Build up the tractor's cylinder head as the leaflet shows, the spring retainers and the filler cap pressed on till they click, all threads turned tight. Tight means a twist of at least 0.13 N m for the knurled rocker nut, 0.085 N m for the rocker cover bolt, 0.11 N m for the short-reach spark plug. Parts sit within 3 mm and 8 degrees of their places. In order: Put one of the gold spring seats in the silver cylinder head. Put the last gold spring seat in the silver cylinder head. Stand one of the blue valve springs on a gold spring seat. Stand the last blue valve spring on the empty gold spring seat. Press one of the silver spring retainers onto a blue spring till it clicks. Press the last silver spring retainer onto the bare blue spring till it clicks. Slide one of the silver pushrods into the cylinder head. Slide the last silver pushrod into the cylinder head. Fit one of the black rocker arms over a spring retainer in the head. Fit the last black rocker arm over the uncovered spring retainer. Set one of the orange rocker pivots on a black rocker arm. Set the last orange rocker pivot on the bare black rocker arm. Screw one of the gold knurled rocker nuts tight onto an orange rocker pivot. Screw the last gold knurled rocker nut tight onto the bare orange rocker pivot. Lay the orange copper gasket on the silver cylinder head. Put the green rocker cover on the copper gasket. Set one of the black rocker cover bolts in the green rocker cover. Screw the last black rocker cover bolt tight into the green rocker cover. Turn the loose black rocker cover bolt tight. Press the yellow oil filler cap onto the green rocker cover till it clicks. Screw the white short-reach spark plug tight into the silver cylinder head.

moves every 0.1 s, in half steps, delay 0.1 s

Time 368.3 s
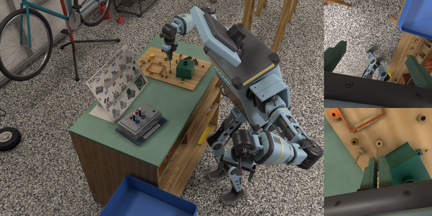C544 R503816685500600500565500576005e565761730 L567786442500600500409500542110e637763449

R491488414
R491486401
R491486396
R490486394
R490484394
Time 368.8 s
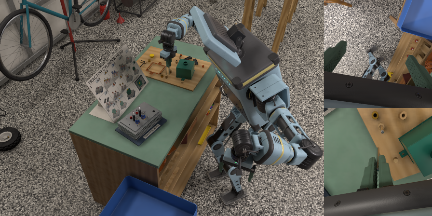C544 R501812659500600500565500576005e541763725 L567786442500600500409500542110e636763449

R488484393
R483484395
R478484397e394508420
R473484397e404498413
R468484399
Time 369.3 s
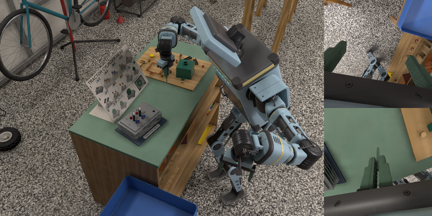C544 R497808634500600500565500576005e516766710 L567786442500600500409500542110e636764449

R462484403
R456486405
R450484408
R444484412
R439484414
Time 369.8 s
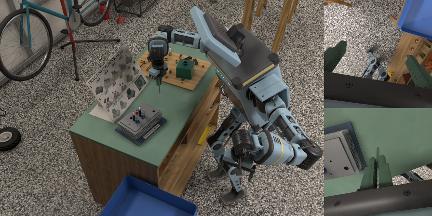C544 R483804606501600500565499576005e494765680 L567786442500600500409500542110e636764449

R434484419e470484413
R431484421
R426484426
R424484427
R424484427
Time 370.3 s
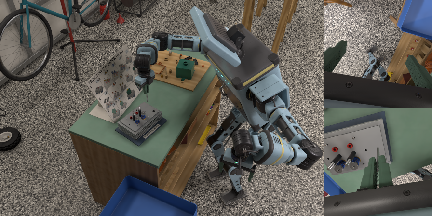C544 R464799584501600500565499576005e488762656 L567786442500600500409500542110e636764449

R424484427
R426488432
R434498438
R452520456
R468542474e507508457
